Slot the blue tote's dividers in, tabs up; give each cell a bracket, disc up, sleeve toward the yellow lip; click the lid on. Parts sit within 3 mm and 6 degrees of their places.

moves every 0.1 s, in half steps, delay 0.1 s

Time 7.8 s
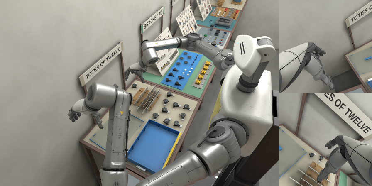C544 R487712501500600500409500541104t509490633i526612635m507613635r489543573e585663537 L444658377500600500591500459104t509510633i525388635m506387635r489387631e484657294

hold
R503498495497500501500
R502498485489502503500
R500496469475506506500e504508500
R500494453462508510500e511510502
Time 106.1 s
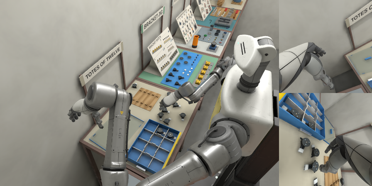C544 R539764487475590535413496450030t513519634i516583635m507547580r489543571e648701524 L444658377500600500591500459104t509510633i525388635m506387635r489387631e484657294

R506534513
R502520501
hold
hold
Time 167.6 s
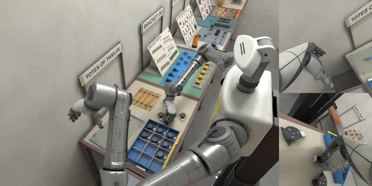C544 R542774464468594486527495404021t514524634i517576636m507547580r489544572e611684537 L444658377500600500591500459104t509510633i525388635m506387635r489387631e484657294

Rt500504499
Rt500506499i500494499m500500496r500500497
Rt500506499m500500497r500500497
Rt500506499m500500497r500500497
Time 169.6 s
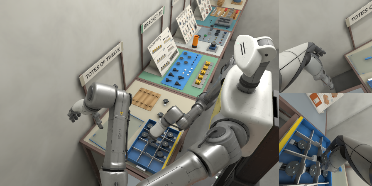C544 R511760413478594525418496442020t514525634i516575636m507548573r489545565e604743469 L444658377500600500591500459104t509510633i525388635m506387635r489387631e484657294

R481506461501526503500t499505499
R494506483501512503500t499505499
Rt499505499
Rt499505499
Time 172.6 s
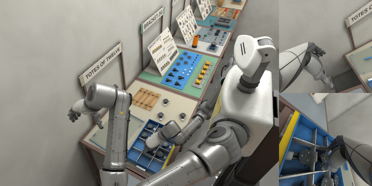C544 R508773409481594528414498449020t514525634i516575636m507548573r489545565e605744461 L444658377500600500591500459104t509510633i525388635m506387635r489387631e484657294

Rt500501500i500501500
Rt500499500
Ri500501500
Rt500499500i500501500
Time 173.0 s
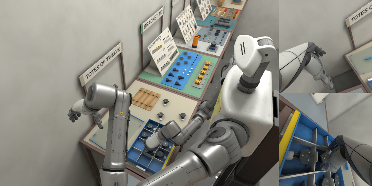C544 R508773408481594528414497449022t514524634i516576636m507548573r489545565e605744461 L444658377500600500591500459104t509510633i525388635m506387635r489387631e484657294

Rt500499500i500501500
Rt499497500i500503500
Ri500504500m500500501r500500501
Rt500499500i500502500m500499504r500499504
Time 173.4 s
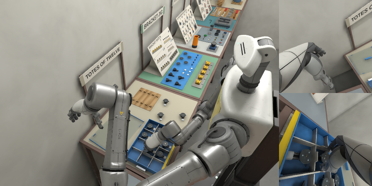C544 R508773408481594528414497449026t514522634i516580636m507548573r489545565e605744461 L444658377500600500591500459104t509510633i525388635m506387635r489387631e484657294

Ri500501500
hold
hold
R502480501
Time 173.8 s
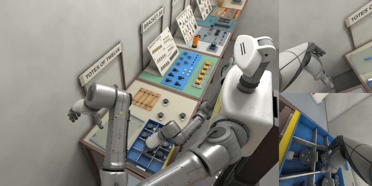C544 R508773408481594528414497449025t514522634i516580636m507547577r489544569e605744461 L444658377500600500591500459104t509510633i525388635m506387635r489387631e484657295

R501458505t500498500i500501500
R495442520t499497500i500503500m500500502r500500501e474494517
R488440544498500499500r500500502e465488540
R476460576497498498500m500500502e467478571
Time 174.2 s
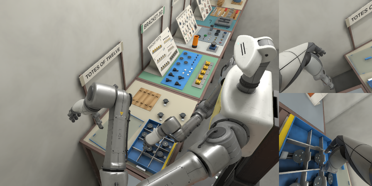C544 R507763413481594527414497449029t513519634i516583636m507547578r489544570e601743465 L444658377500600500591500459104t509510633i525388635m506387635r489387631e484657295

R465484605497498498500m500500502e480472588
R459496620495500497500r500500501e488470591
R461496621494500499500
R460496618494498499500
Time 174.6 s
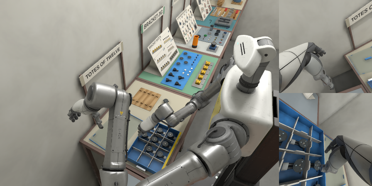C544 R499761436482595524415497448030t513519634i516583636m507547580r489544571e599737483 L444658377500600500591500459104t509510633i525388635m506387635r489387631e484657295

R461498621
R461498621497498498500
R461498621495500497500
R459496620494500499500
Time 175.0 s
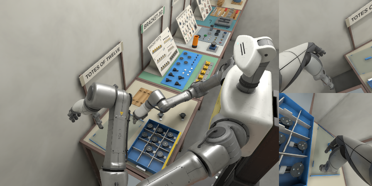C544 R490761460484596521415497447030t513519634i516583636m507547580r489544571e597728499 L444658377500600500591500459104t509510633i525388635m506387635r489387631e484657294

R459498620494498499500
R462498619496498500500
R462496619496500500500
R462496619496500500500
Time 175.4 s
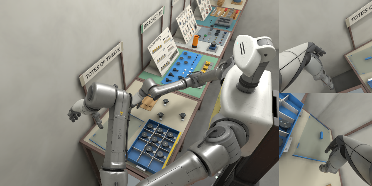C544 R481761485485597517416496446030t513519634i516583636m507547580r489544571e594717511 L444658377500600500591500459104t509510633i525388635m506387635r489387631e484657294

R460496618495498497500
R460496618495498497500
R460496618
R461498616496500500500
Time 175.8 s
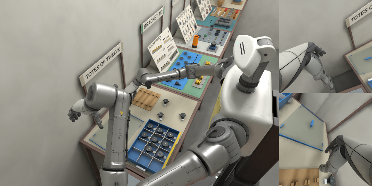C544 R472761510487598513416496445030t513519634i516583636m507547580r489544571e586706519 L444658377500600500591500459104t509510633i525388635m506387635r489387631e484657294

R462500615496500500500
R470514598497500498500
R477532575498500499500
R488540539
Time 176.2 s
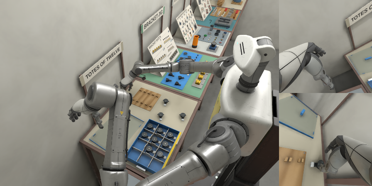C544 R465765531487599509417495445030t513519634i516583636m507547580r489544571e573698517 L444658377500600500591500459104t509510633i525388635m506387635r489387631e484657294

R497536512
R503520499
hold
hold
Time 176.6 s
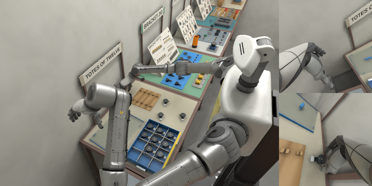C544 R464770533487599510417495445030t513519634i516583636m507547580r489544571e570699515 L444658377500600500591500459104t509510633i525388635m506387635r489387631e484657294

R504500498500500500500
hold
hold
R503496499
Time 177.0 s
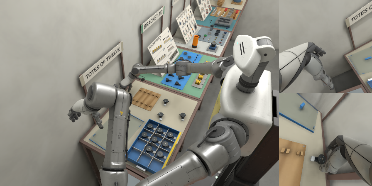C544 R464770533487599510417495445030t513519634i516583636m507547580r489544571e569699515 L444658377500600500591500459104t509510633i525388635m506387635r489387631e484657294

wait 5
R502496497
hold
hold
hold
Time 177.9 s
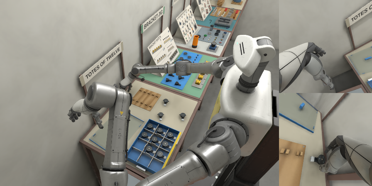C544 R464770533487599510417495445030t513519634i516583636m507547580r489544571e569699515 L444658377500600500591500459104t509510633i525388635m506387635r489387631e484657294

R503506499t500501500i500498500
R502514497t500505499i500494499m500500498r500500498
R502516497t500501500i500498500m500501500r500499500
R502514497t500503500i500497500r500499500
Rt500499500i500501500m500500501r500500501
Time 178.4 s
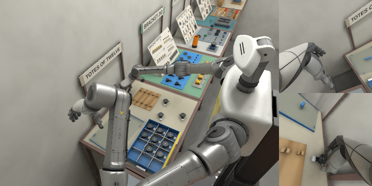C544 R464773533488599510417495445026t514521634i516580635m507547579r489543571e568699513 L444658377500600500591500459104t509510633i525388635m506387635r489387631e484657294

R503500499
R504498500t500499500
Rt500501500i500499500
Rt501504500i500496500
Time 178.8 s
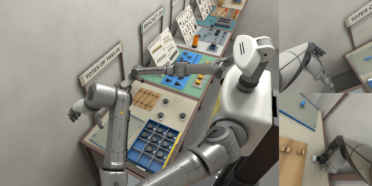C544 R464774532487599510417495445026t514521634i516580635m507547580r489543571e568700512 L444658377500600500591500459104t509510633i525388635m506387635r489387631e484657294

Rt501505500i500496500
Ri500496500
Rt501503500i500496500
Rt500499500i500499500
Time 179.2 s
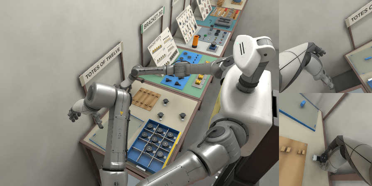C544 R464774533487599510417495445020t514525634i516576635m507547580r489543571e568700512 L444658377500600500591500459104t509510633i525388635m506387635r489387631e484657294

Rt500503499i500497499m500500499r500500499
Rt500504499i500496499m500500497r500500497
Rt500505499m500500496r500500497
Rt500504500r500500497
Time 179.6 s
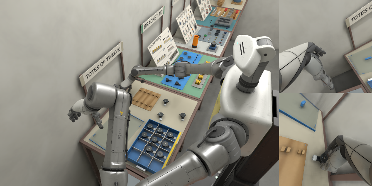C544 R464774533487599510417495445019t514525634i516575635m507547577r489543569e568700513 L444658377500600500591500459104t509510633i525388635m506387635r489387631e484657294

Rt500504500m500500497r500500497
Rt500504500m500500497r500501497
Ri501496499
R503494499
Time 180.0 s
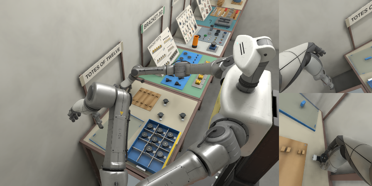C544 R464774533487599510417495445019t514526634i516575635m507547573r489544565e568700513 L444658377500600500591500459104t509510633i525388635m506387635r489387631e484657294

R503474499
R505452496t500505499i500496500
R508432482
R514426462500498500500
